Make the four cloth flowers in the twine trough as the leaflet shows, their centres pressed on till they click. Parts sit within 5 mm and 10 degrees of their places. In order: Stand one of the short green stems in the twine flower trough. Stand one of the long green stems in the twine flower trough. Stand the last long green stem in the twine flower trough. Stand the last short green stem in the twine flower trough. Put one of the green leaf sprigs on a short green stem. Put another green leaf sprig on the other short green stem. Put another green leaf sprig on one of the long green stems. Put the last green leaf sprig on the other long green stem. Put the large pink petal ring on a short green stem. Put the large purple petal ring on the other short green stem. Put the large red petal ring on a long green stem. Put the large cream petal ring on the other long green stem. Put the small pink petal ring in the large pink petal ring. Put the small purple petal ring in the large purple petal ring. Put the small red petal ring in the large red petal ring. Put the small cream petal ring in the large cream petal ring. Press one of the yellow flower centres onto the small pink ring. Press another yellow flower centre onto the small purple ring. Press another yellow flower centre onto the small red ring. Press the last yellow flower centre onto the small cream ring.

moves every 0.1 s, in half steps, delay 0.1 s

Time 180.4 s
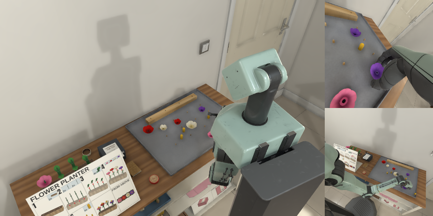C542 R592799536500600500536500593056t520518649i531593650m508593650r487549579e566768426

Rt500502500i499497500m500498500r500500499
Rr500500497
Rt500504500i500497500m500498500r500500496
Rm500498500
Rt500504499m500497499r500501497
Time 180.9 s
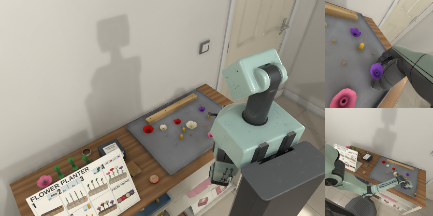C542 R592799536500600500536500593054t520519649i531591650m508592650r487549575e566768426

R498498499t500505499i500497499
R498490499
R500476500t500504500m500498500
R500462500
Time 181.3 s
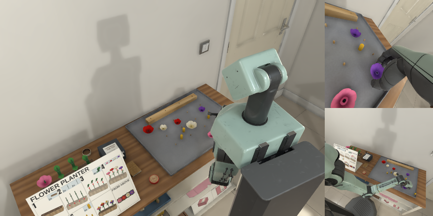C542 R591798535500600500536500593052t520520648i531590650m508591649r487550574e566768426

R501458498
R500466500
R500478500
hold
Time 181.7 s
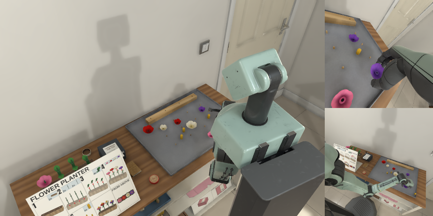C542 R592789535500600500536500593051t520520649i531590650m508591650r487550574e567767429

Rt500502500
hold
Ri500499500r500500501
R496498498t500501500m500499500
R485496494r500499502
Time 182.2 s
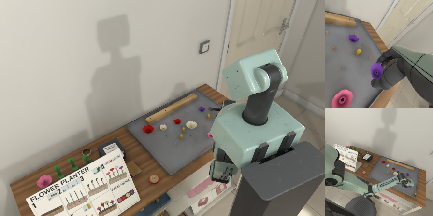C542 R591789535500600500536500593051t520520649i531590650m508590650r487550574e567767429

R468494487500498500500r500499502
R444490477500496500500
R422484467500494500500t500500499i500500501r500500502
R400480457500492500500
